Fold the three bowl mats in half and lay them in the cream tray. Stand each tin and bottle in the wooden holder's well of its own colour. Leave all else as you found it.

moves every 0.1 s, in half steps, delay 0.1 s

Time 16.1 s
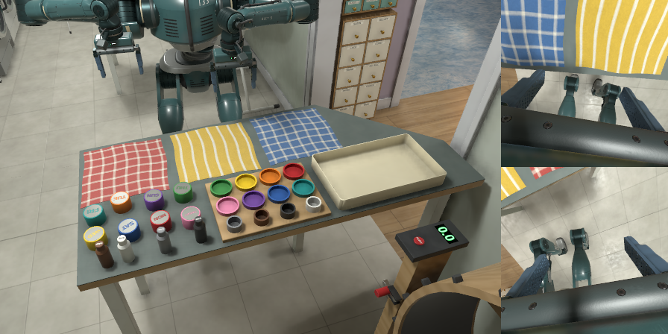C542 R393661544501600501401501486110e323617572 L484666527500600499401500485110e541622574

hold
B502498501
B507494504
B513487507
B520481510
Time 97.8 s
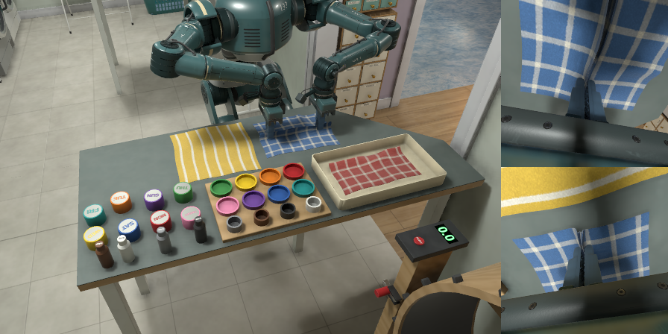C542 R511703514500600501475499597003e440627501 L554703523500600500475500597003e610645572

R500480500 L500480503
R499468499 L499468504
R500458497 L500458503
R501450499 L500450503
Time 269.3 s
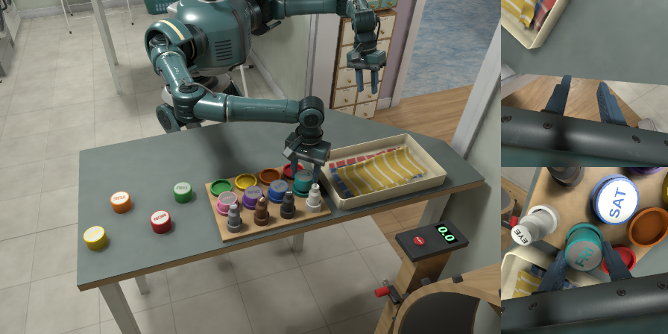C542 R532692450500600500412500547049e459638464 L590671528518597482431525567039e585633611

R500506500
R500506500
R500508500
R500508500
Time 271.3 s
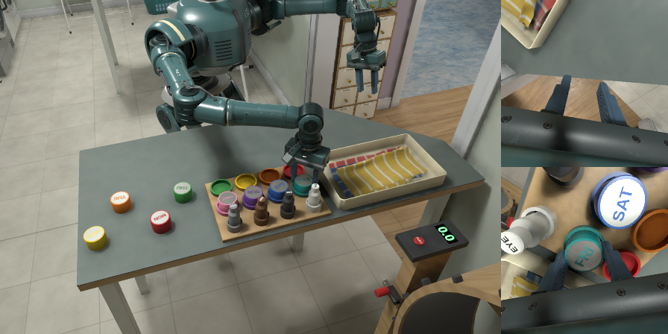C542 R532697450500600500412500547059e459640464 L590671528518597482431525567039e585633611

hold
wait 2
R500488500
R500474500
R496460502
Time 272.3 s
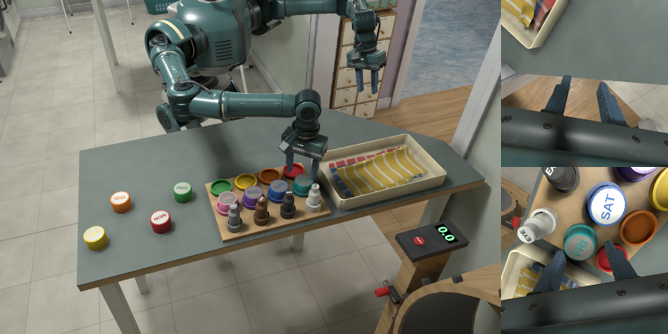C542 R527686450500600499412500547057e451635462 L590671528518597482431525567039e585633611

R432490499
R426496499
R425498498
R424498499
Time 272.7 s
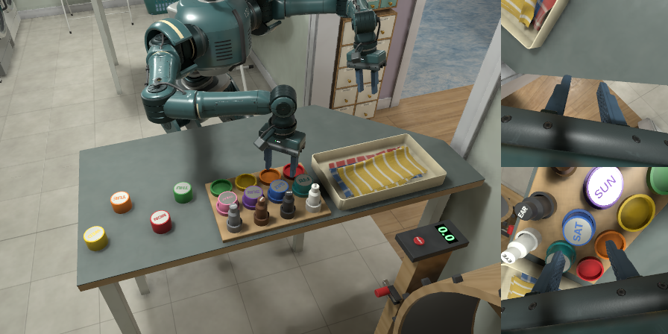C542 R511684449500600499412501547060e435635460 L590671528518597482431525567039e585633611

R421500499
R421500499503500500503
R422500498
R424500499
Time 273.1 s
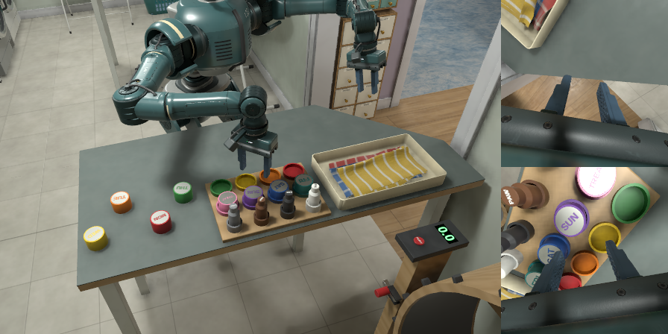C542 R494684449501600500412501547063e418636461 L590671528518597482431525567039e585633611

R424500499
R426502499
R428504498
R426504499
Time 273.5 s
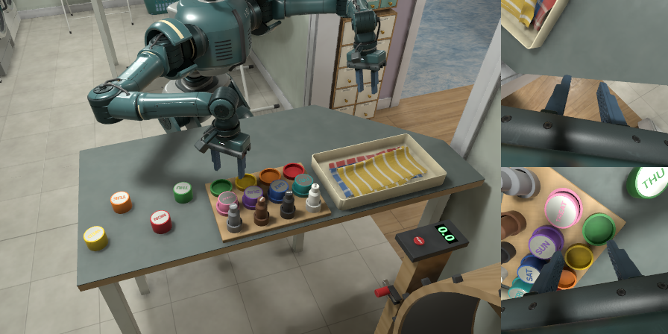C542 R477684449501600500412500547063e402637466 L590671528518597482431525567039e585633611

R426504499
R426506499
R428506498
R433506497
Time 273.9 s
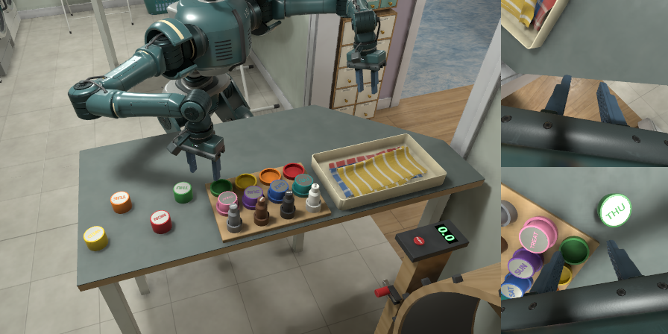C542 R463685448501600500412501547063e391638471 L590671528518597482431525567039e585633611

R443506499
R459506500
R472504501
R484502499
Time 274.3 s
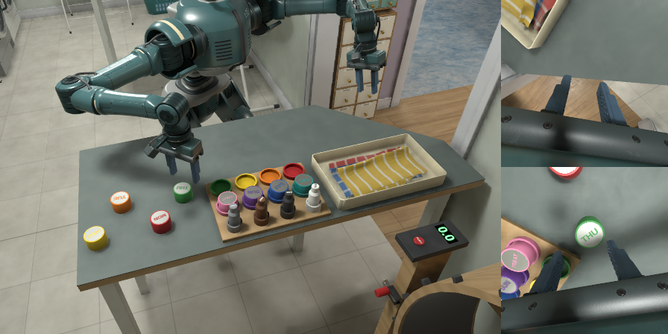C542 R449686448501600500412501547063e381638479 L590671528518597482431525567039e585633611

hold
R500500500
hold
hold
R500504500
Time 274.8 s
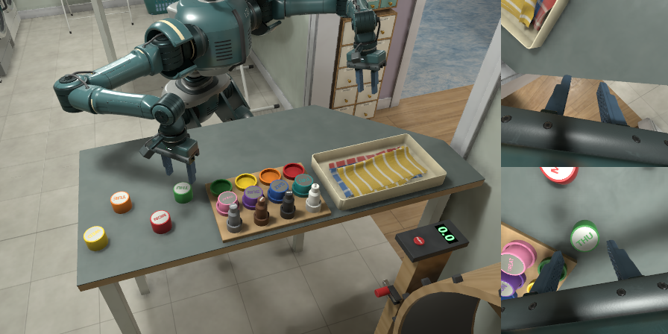C542 R448686448500600500412500547063e380638480 L590671528518597482431525567039e585633611

R500510500
R499516501
R499520501
R499524499
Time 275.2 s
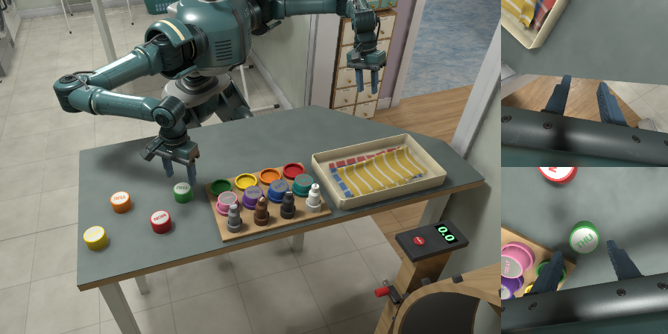C542 R448690448500600500412500547063e380638480 L590671528518597482431525567039e585633611

R499528499
R500530500
R499528501
R500524500
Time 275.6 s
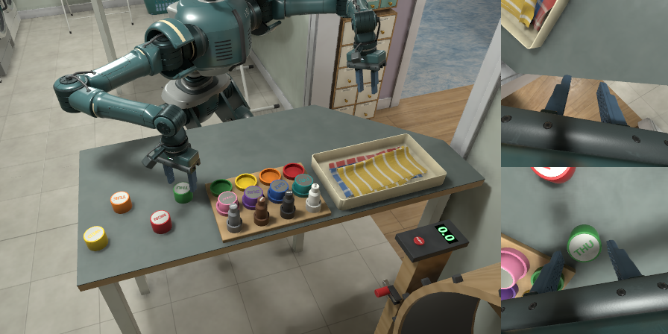C542 R448696448500600500412500547063e380638480 L590671528518597482431525567039e585633611

R500522500
R500518500
R500512500
hold
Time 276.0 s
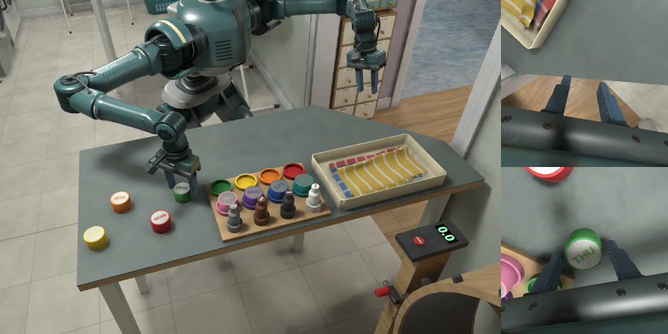C542 R448700448500600500412500547063e380639480 L590671528518597482431525567039e585633611

hold
hold
R500500500501500501494
hold
R500500500500500500494
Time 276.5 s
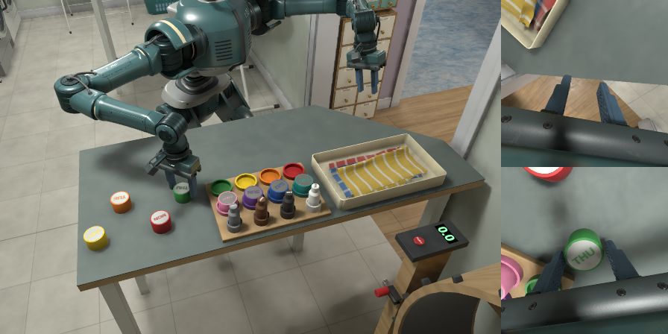C542 R448700448500600501412500547057e380639480 L590671528518597482431525567039e585633611

hold
R500500500500500500494
hold
R500500500500500500494
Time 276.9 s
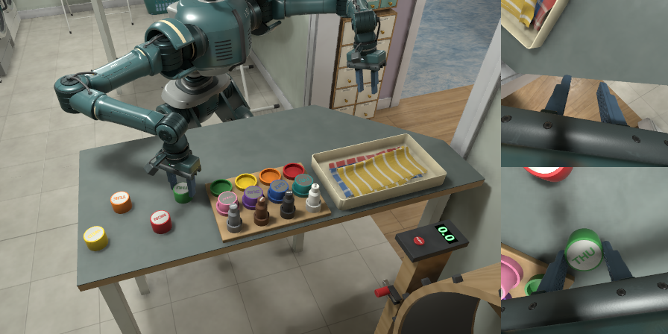C542 R448700448500600500412500547049e380639480 L590671528518597482431525567039e585633611

hold
R500500500500500500494
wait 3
R500488500
R500474500
R500460500
R503450500
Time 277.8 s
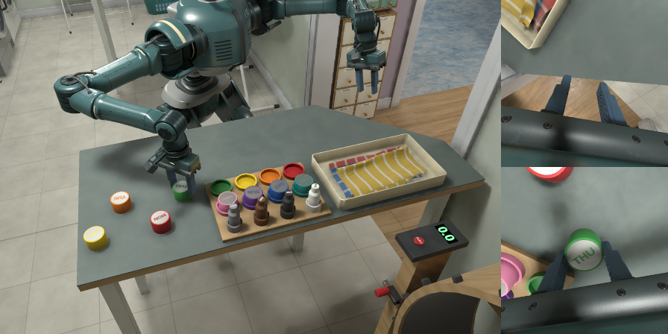C542 R448696448500600501412500547049e380638480 L590671528518597482431525567039e585633611

R514444502
R530444504
R547452506
R558466508
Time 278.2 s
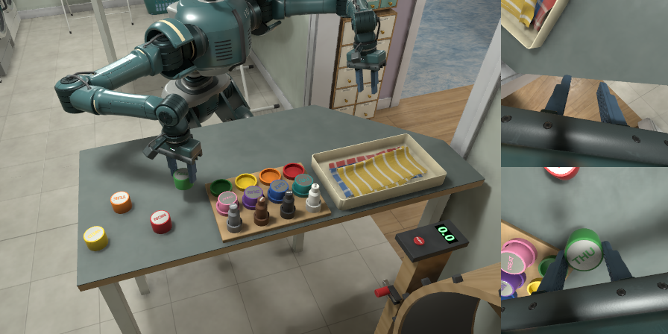C542 R452684449500600500412500547049e385638476 L590671528518597482431525567039e585633611

R567478508497500500500
R568490510e553490468 Le499500501
R562500510
R554508507
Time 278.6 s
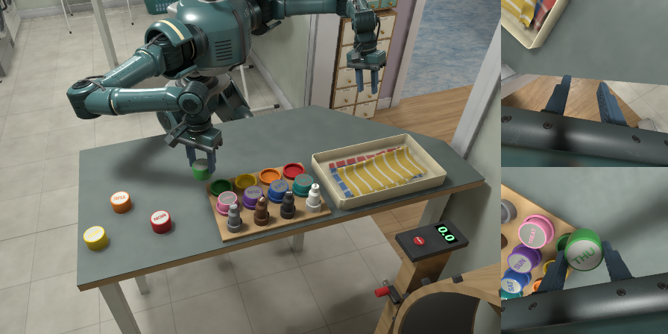C542 R467680451499600499412500547049e396636468 L590671528518597482431525567039e585633611

R538514506
R527512504
R514506502
hold
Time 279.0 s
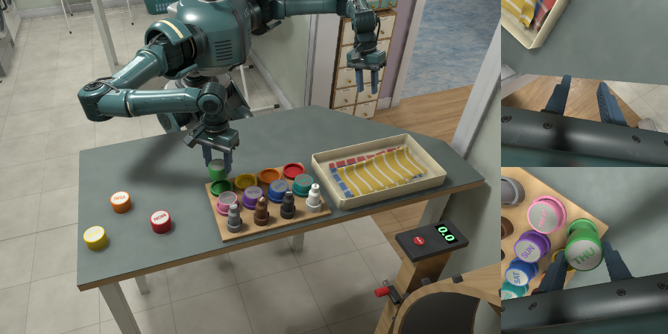C542 R475683452500600500412500547049e402637466 L590671528518597482431525567039e585633611

hold
R500502500
R500506500
R499512499
R499516499
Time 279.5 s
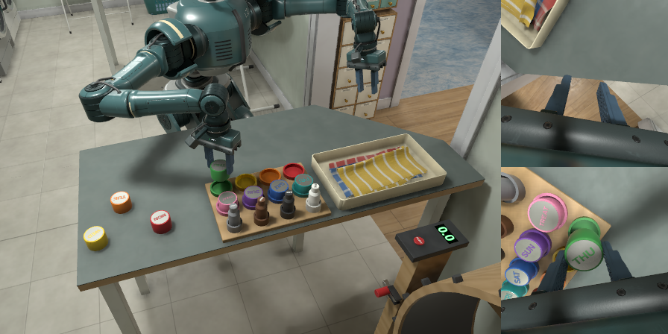C542 R475684452500600500412500547049e401637466 L590671528518597482431525567039e585633611

R500520500
R500522500501500499500
R499520499
R499518499
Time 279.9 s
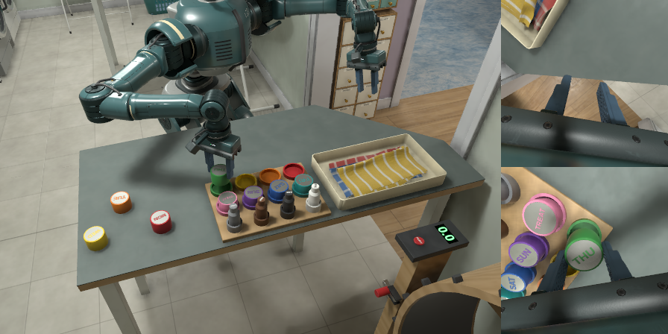C542 R475688452500600500412500547049e401638466 L590671528518597482431525567039e585633611

R499514499
R500508500
hold
hold
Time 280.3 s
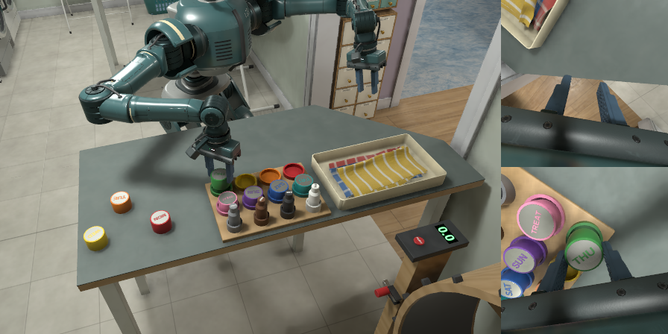C542 R475691452500600500412500547049e401638466 L590671528518597482431525567039e585633611

hold
R500500500
R500502500
R500504500
R500504500
R499504501
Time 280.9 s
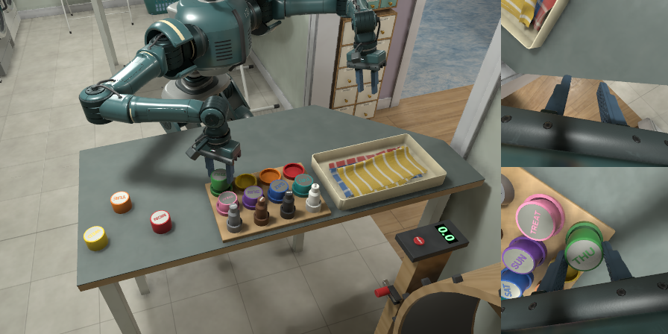C542 R475692452500600500412500547049e401639466 L590671528518597482431525567039e585633611

R499504501
R500506500
R500506500
R500506500
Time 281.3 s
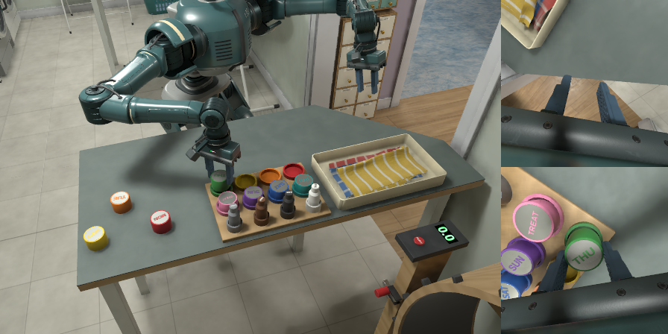C542 R474693452500600500412500547049e401639466 L590671528518597482431525567039e585633611

R500506500
R501506499
R501506499
R500506500
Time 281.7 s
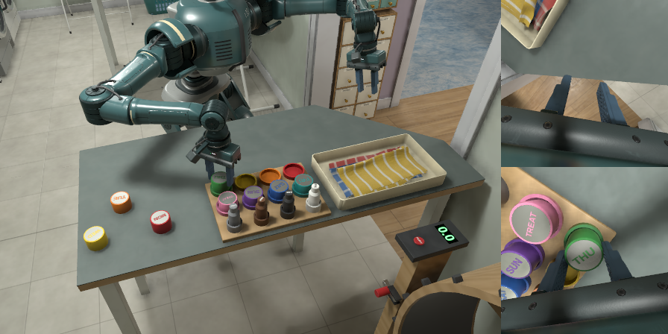C542 R475694452500600500412500547049e401639466 L590671528518597482431525567039e585633611

R499508501
R500508500
R500508500
R500506500
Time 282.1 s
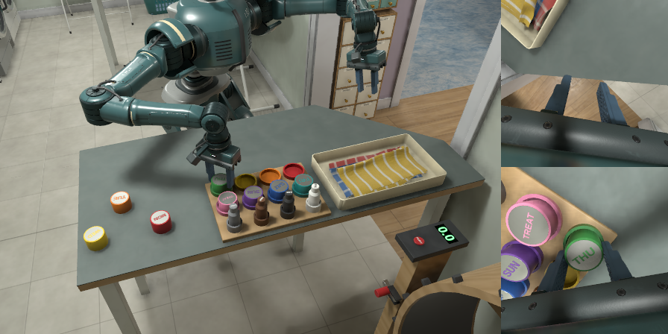C542 R474696452500600500412500547049e401640466 L590671528518597482431525567039e585633611

R500506500
R500500500
hold
hold
hold
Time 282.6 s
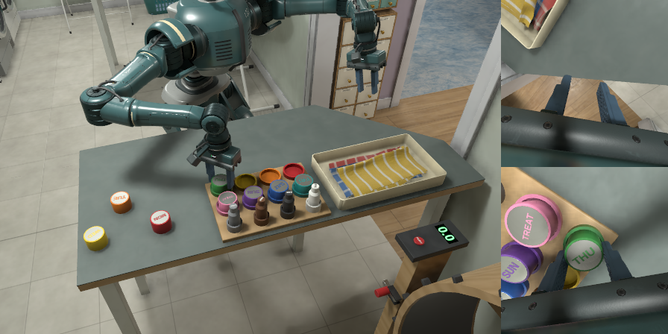C542 R474697452500600500412500547049e401640466 L590671528518597482431525567039e585633611

hold
hold
R500500500500500500510
R500500500500500500508
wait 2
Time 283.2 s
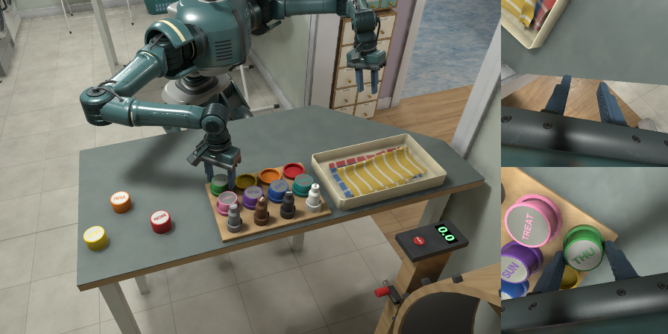C542 R474697452500600500412500547059e401640466 L590671528518597482431525567039e585633611

hold
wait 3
R500488500
R500472500
R494460497
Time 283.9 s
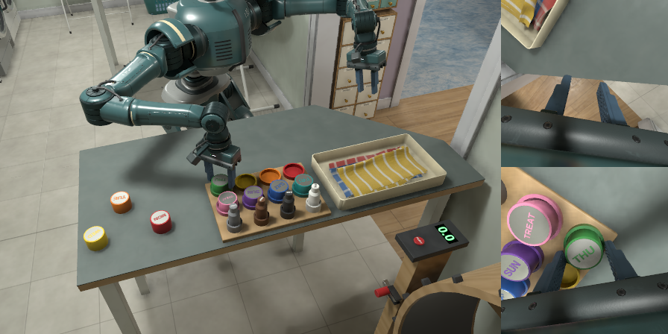C542 R475694452500600500412500547057e401639466 L590671528518597482431525567039e585633611

R486454492
R467460482
R448472473500500500503
R440484468
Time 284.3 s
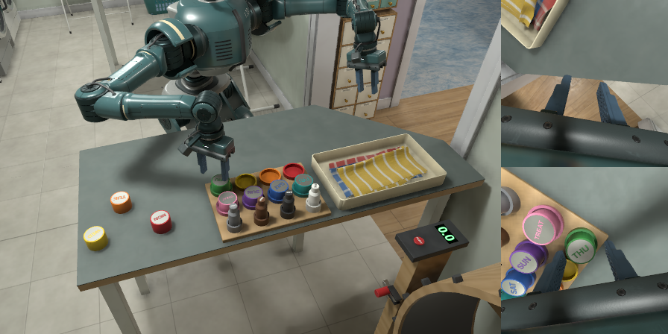C542 R468685448501600500412500547060e395638469 L590671528518597482431525567039e585633611

R437492465
R434496465
R431498462
R430498461
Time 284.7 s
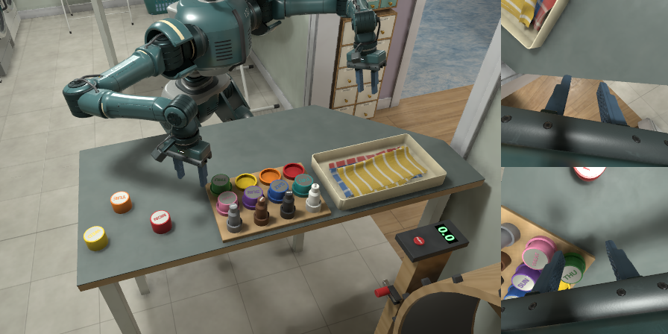C542 R453684440501600500412501547060e386638474 L590671528518597482431525567039e585633611

R428498462501500501503
R427498461
R430500461
R431500462
